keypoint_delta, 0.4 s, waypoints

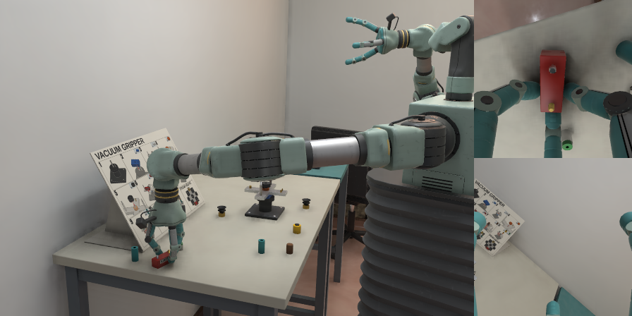R 387 -23 1556, -100 7 6, 5 -12 99, 142, tips 0 -82 147, 71 41 147, -71 41 147. L -174 520 1069, 0 100 0, -100 0 8, 24, tips 0 20 147, 20 -11 147, -14 -8 147. Base. Camera 538, 0 24 97, 100 -1 0

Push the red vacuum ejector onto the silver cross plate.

R500500500500500500500500500 L500500500519500498481501502t500495498i495503498m506503497 B500500500
